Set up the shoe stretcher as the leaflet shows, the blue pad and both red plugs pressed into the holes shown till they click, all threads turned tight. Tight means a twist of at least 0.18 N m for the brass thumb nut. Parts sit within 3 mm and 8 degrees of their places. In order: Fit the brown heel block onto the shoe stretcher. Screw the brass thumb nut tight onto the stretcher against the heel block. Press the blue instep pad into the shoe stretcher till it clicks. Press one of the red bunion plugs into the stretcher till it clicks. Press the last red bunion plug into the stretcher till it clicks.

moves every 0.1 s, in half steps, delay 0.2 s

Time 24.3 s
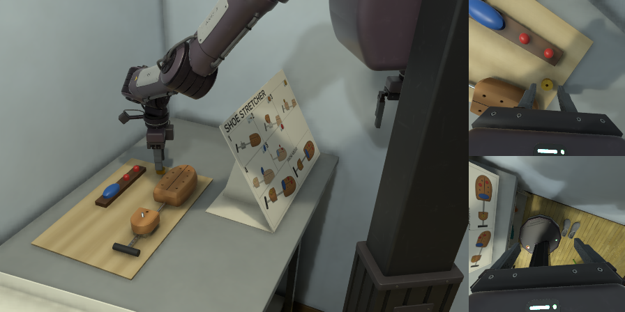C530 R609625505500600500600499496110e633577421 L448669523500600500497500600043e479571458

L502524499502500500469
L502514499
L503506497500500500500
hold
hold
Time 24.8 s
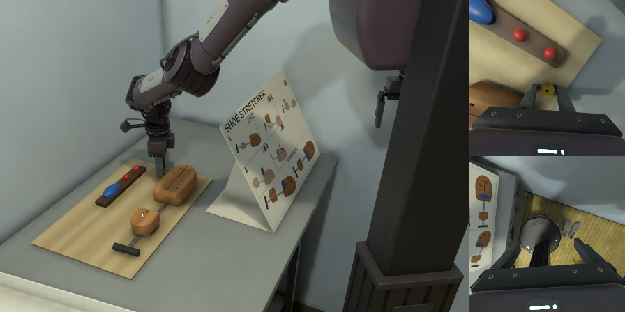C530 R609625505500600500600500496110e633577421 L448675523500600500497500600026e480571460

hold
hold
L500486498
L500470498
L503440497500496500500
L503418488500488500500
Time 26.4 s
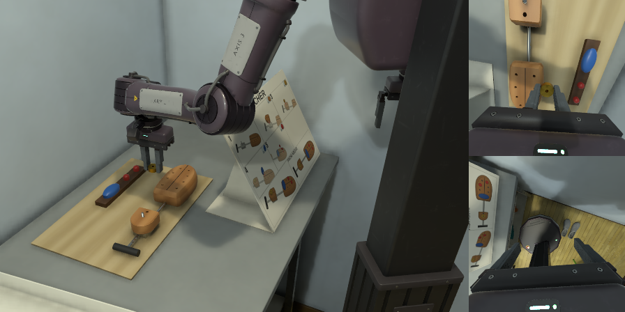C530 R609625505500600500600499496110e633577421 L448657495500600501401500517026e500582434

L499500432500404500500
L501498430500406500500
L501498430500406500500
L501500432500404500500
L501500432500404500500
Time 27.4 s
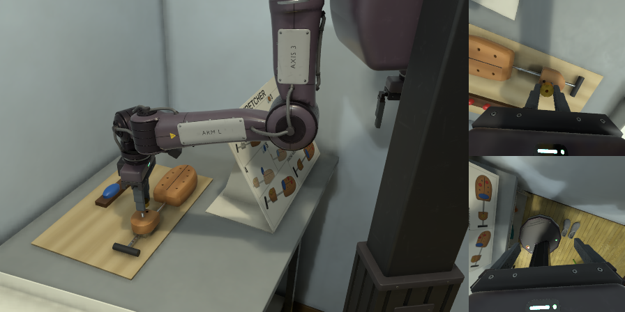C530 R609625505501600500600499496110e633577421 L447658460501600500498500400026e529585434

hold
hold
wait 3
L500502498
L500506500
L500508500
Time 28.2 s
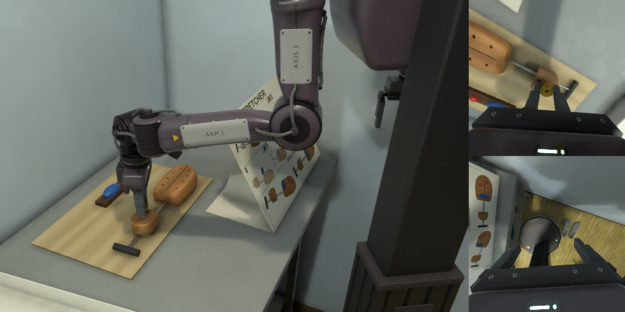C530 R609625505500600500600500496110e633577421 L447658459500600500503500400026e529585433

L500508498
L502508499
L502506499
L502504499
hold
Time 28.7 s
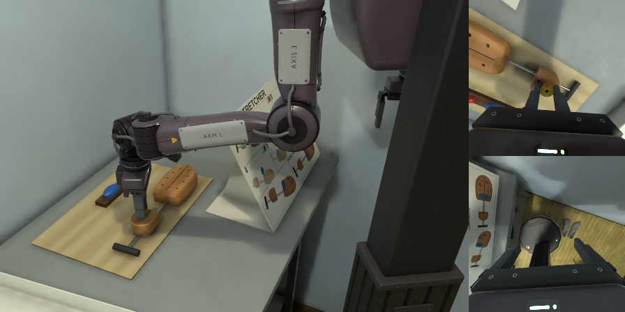C530 R609625505500600500600500496110e633577421 L447661459500600500503500400026e528585432

L502498499
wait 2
L502500499
L502504499
L502506499
L502504499500504500500
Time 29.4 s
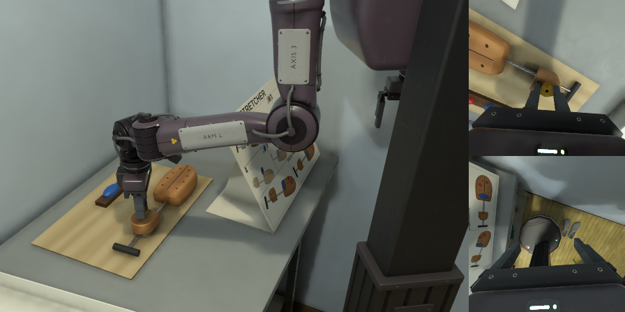C530 R609625505500600500600500496110e633577421 L447662459500600500503500400026e528585432

L500502498500534500500
L500502498500568500500
L500502498500592500500
L500502498500608500500
L500502498500614500500
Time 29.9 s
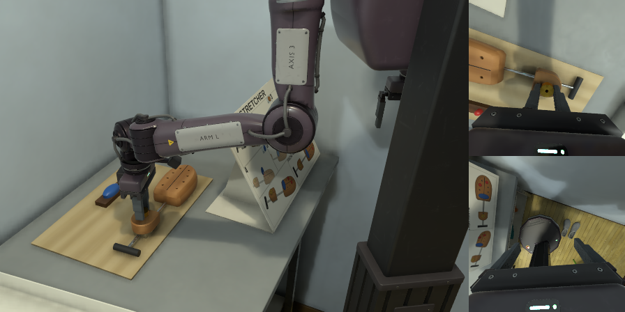C530 R609625505500600500600500496110e633577421 L447662459500600500469500405026e524584428

L500502498500616500500
L501502496500616500500
L501502496500616500500
L501502496500616500500
L501502496500616500500
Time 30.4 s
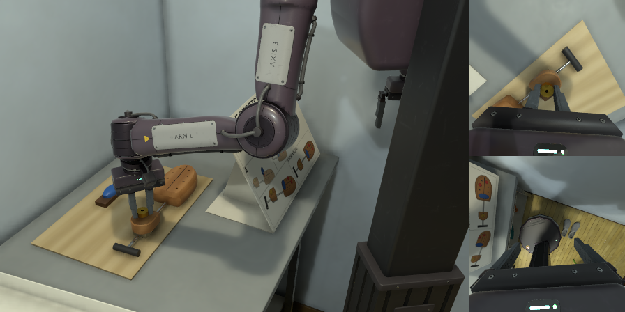C530 R609625505500600500600500496110e633577421 L447662459500600500402500482026e510579414

L500502498500616500500
L499502498500616500500
L499502498500616500500e441456471
L500502498500616502500
L500502498500616502500
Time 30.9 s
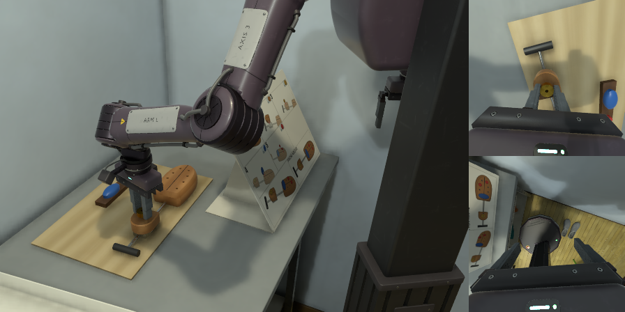C530 R609625505500600500600500496110e633577421 L447662459500600500430500572026e495570405

L500502498500616500500e445454490
L500502498500616500500
L500502498500616500500
L500502498500616500500e449452506
L500502500500616500500
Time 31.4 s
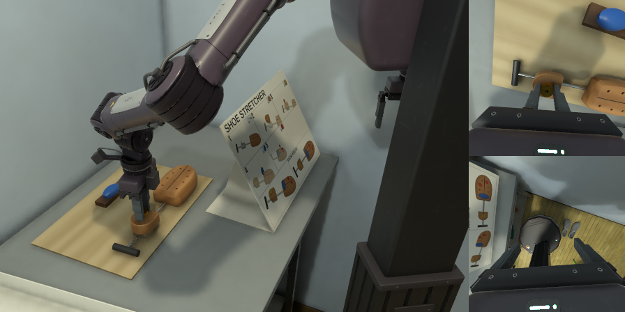C530 R609625505500600500600500496110e633577421 L447663459500600500542500591026e477555402

L500502500500616500500
L500502500502616500500e453452521
L502502500502616500500
L502502500500614502500
L502502500500614502500e460458537
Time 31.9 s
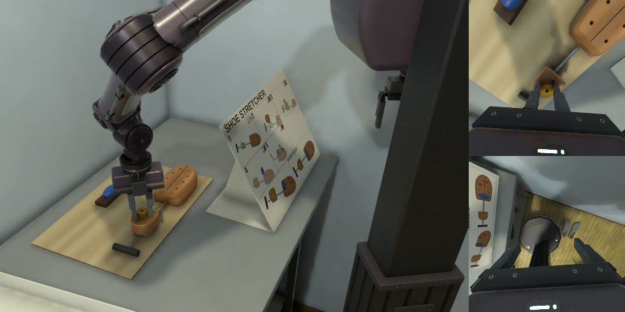C530 R609625505500600500600500496110e633577421 L447663459500600500599500515026e466544405

L504502501500614500500e456452553
L504502501500602500500e450442574
L504502501500582500510e461450573
L502502499500548500509
hold
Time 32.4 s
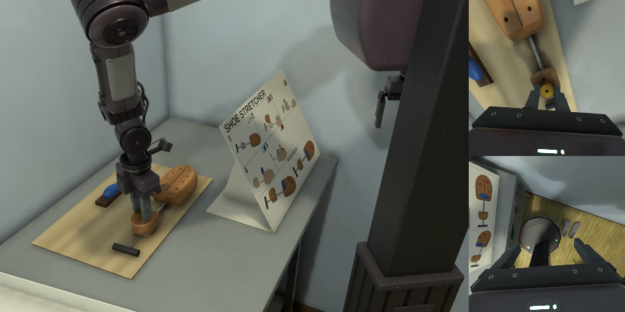C530 R609625505500600500600500496110e633577421 L447663459500600500563501422026e453530419

hold
L502500499500500500500
hold
hold
hold
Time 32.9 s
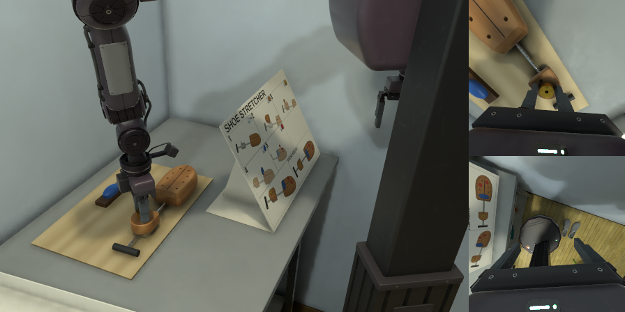C530 R609625505501600500600499496110e633577421 L447663459500600500545500411035e451527424

L502498499500466500500e498498510
L502498499500430500500
L500498498500406500500
L503500495500390500500
L502498499500386500500
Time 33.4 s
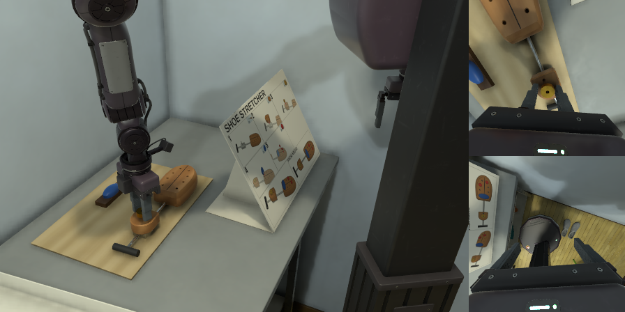C530 R609625505500600500600499496110e633577421 L447663459500600500573500432035e451526425

L502498499500386500500e518526461
L502498499500384500500
L503498497500384500500e536544449
L500498498500386500500
L502498499500384500500
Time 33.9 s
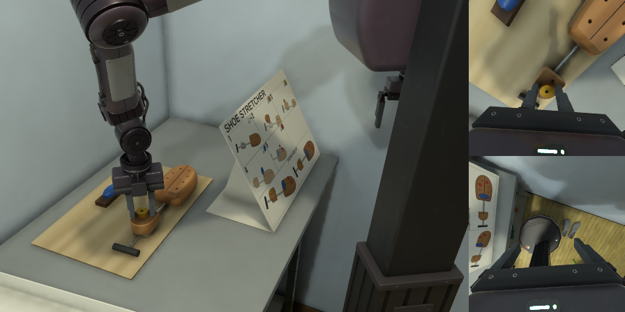C530 R609625505500600500600500496110e632577421 L447663459500600500590500544035e457534413

L502498500500384500500e544550464
L502498500500386500500
L502500499500386500500
L500500498500386500500
L502498499500384500500
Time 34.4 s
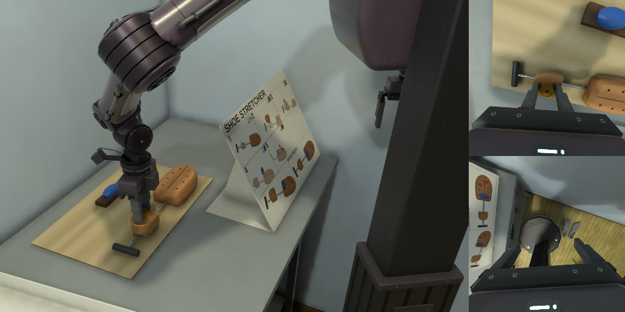C530 R609625505500600500600499496110e633577421 L447663459500600501501499600035e469547403

L502498499498384500500e556554492
L502498500498386500500e548548498
L502498500500386500500
L500498500500386500500
L502500499500386500500
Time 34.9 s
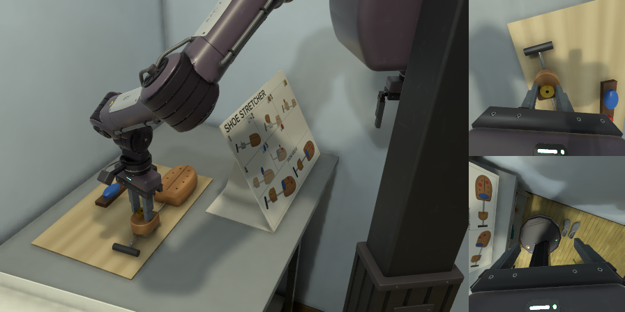C530 R609625505500600500600500496110e632577421 L447663459500600500411500546035e483560401

L502500499500384500500
L502498499500384500500
L502498499500386500500
L502498500500392500477
L502500499498422500500
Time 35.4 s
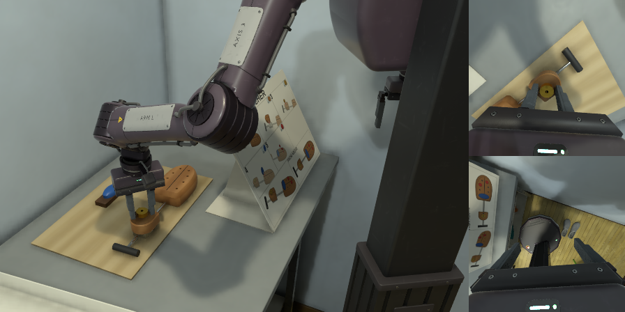C530 R609625505500600500600500496110e632577421 L447663459500600501419500442035e498572406

L500500498500456500500
L500498498500482500500
hold
hold
hold
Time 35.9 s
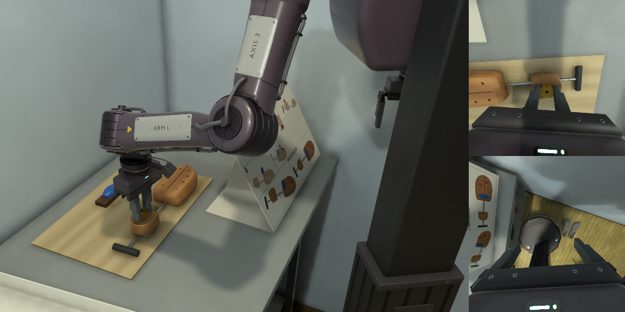C530 R609625505501600500600499496110e632577421 L447663459500600500448501415026e504576410

hold
L500498500500532502500
L500498500500568502500
L500498500500592500500
L502498499500604500500e451464475
L502498499500610502500
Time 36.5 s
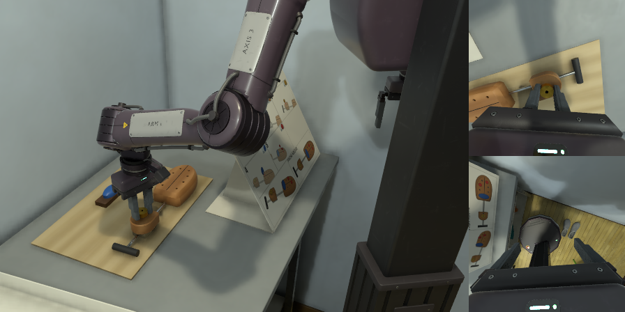C530 R609625505500600500600500496110e632577421 L447663459500600500423500437026e500574407

L502498499500612502500
L502498499500612500500
L502498499500610500500
L504498499500610502500
L504498499500612502500e452456502
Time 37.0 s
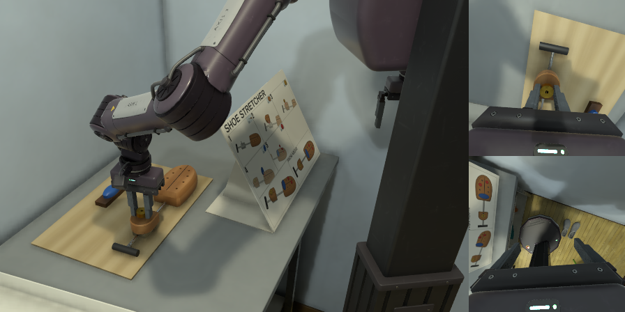C530 R609625505500600500600500496110e632577421 L447663459500600500411500546026e482559401

L502498500500612500500
L502498500500610500500
L502498500502610500500
L502498499500612500500
L500498498500612502500e459456525
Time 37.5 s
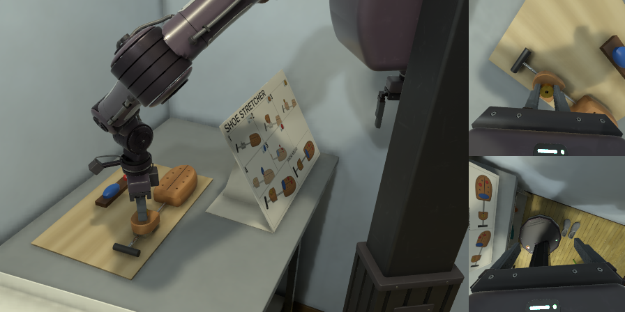C530 R609625505500600500600500496110e632577421 L447663459500600500496500600026e468546404

L500498498502610500500
L500498498500610500500
L500498498500612502500
L500498498500610500500
L500498498500610500500e477470535
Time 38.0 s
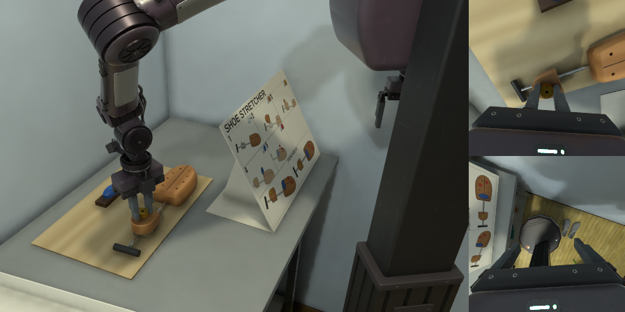C530 R609625505500600500600500496110e633577421 L447663459500600500580500560026e459537411

L500498498500612502500
L500498498500612502500
L500498498500610500500
L500498498500608500500
L500498498501596502500
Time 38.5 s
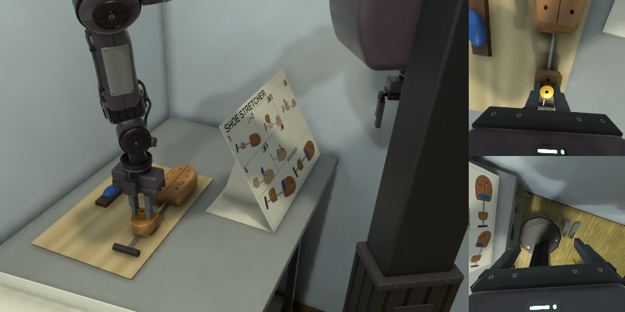C530 R609625505500600500600500496110e633577421 L447663459500600500587500450026e451527424

L500498498502578500510
L500498498500546500509
hold
hold
hold
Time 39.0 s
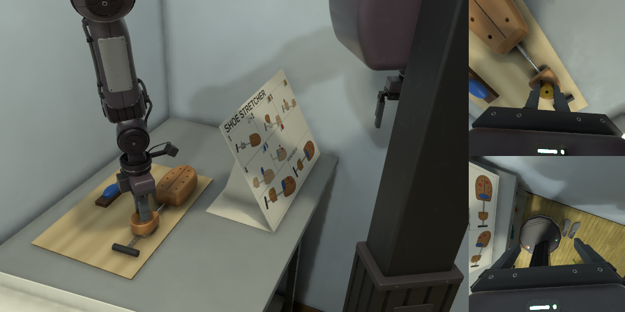C530 R609625505501600500600499496110e633577421 L447663459500600500545500411033e450525427

hold
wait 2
L502498500500466500500e502504490
L502498499500430500500
L503498497500406500500
L502498499500392500500e511516474
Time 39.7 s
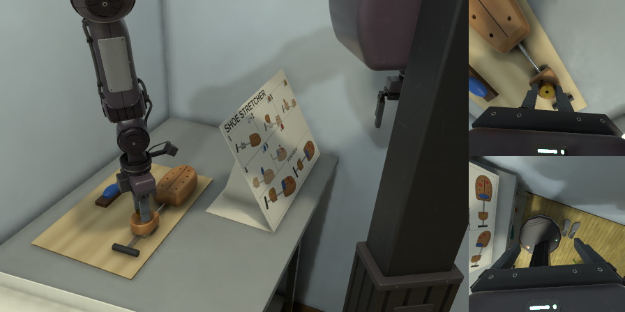C530 R609625505500600500600500496110e632577421 L447663459500600500554500416035e450525426

L502498499500386500500
L501498496500384500500
L500498498500384500500e523530458
L502498500500384500500
L502498499500386500500
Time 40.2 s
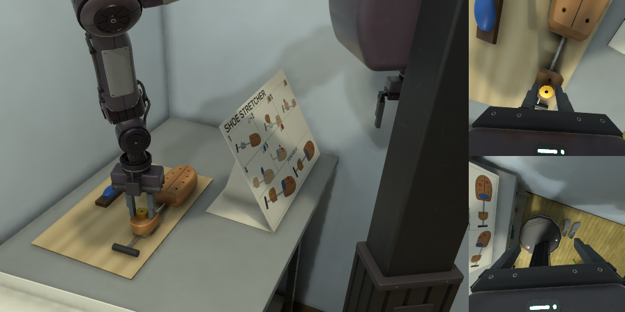C530 R609625505500600500600500496110e632577421 L447663459500600500599500512035e454531417

L502498499500386500500
L502500499500384500500e543548461
L502500499500384500500
L502498499500386500500
L502498500500386500500
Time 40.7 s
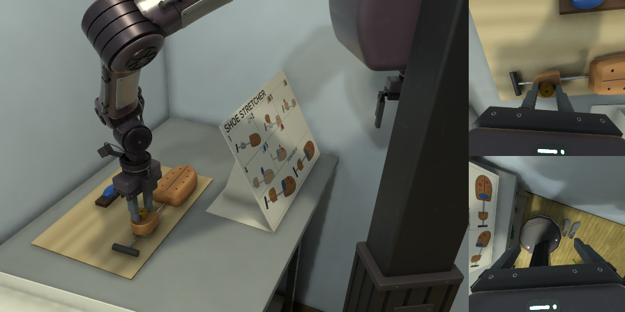C530 R609625505501600500600499496110e633577421 L447663459500600501533499594035e465543406

L502500499498384500500e552554482
L500500498498386500500
L502498500500386500500
L502498500500386500500
L502498499500386500500
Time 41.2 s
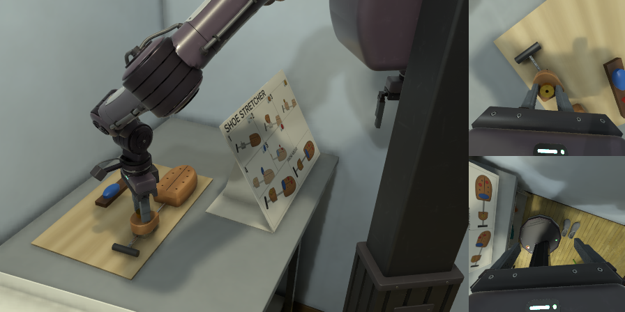C530 R609625505501600500600499496110e632577421 L447663459500600500431500573035e479556401

L502498499500384500500e560550509
L502500499500384500500
L502500500500386500500
L500498500500386500500
L500498498500390500477
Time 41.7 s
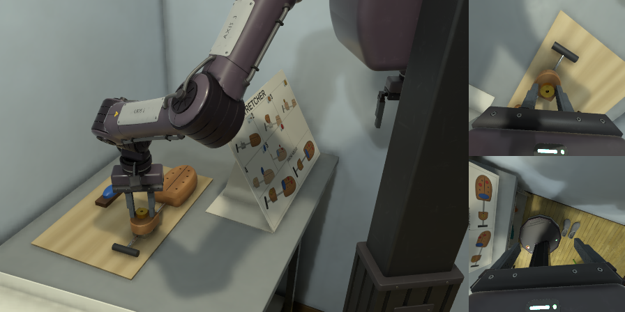C530 R609625505500600500600500496110e633577421 L447663459500600501404500471035e495569404

L502500499498422500500
L502500500500458500500
L502498500500482500500
hold
hold
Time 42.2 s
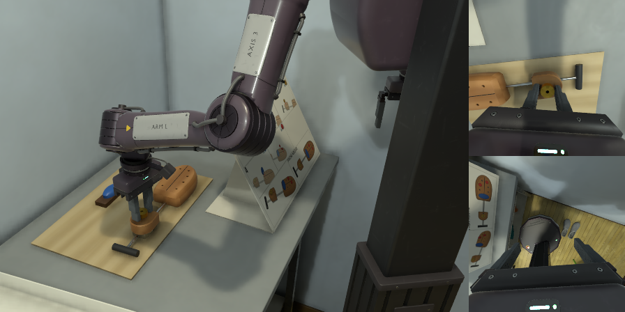C530 R609625505500600500600500496110e633577421 L447663459500600500446500416026e503575409

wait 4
L500498500
hold
hold
L502498500
hold
L502498500500504500500
L502498500500532500500
L502498500500566500500
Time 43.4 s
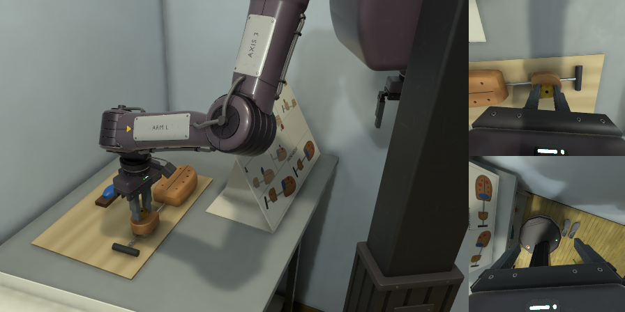C530 R609625505500600500600500496110e633577421 L447663459500600500448500415026e503576409

L502498499500590500500
L502498499500604500500
L502498499500610500500
L502498499502610500500e451460483
L502498499502610500500
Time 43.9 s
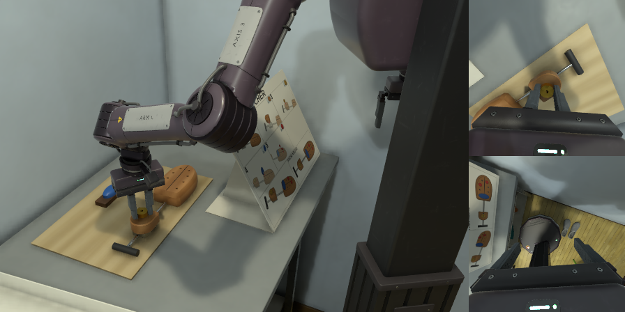C530 R609625505500600500600500496110e633577421 L447663459500600500404500474026e490566403

L502498499500610502500
L502498499500612502500
L502498499500612502500
L502498499500610502500
L502498499500610500500e453456513
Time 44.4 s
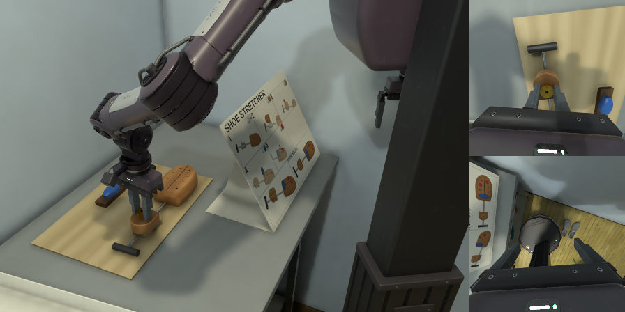C530 R609625505500600500600500496110e632577421 L447663459500600500430500571026e475554402

L502498499500610500500
L502498499500610502500
L500498498500612500500
L500498498500612500500
L500498498500610500500e465458532
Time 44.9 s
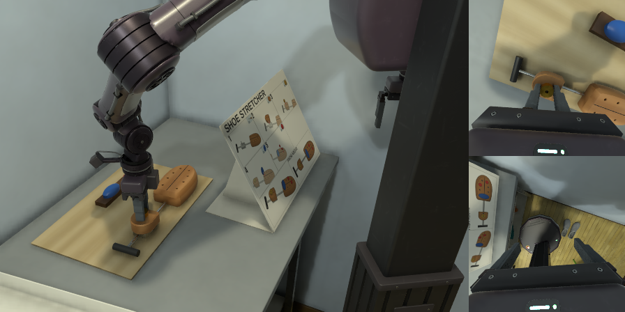C530 R609625505500600500600500496110e632577421 L447663459500600500517500598026e465544406

L502498500502610500500
L502498500502610500500
L502498499500612500500
L502498499500612502500e480474536
L500498498500610502500
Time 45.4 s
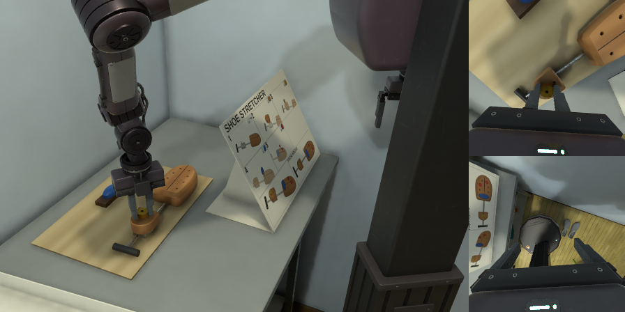C530 R609625505500600500600500496110e632577421 L447663459500600500597500522026e453530419

L500498498500610500500
L500498498500610500500
L500498498500598500500
L500498498500578500510
L500498498500546500509
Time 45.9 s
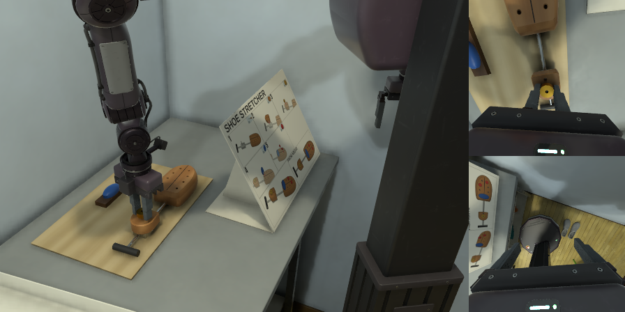C530 R609625505500600500600500496110e633577421 L447663459500600500575500434026e451526425

hold
hold
hold
hold
hold
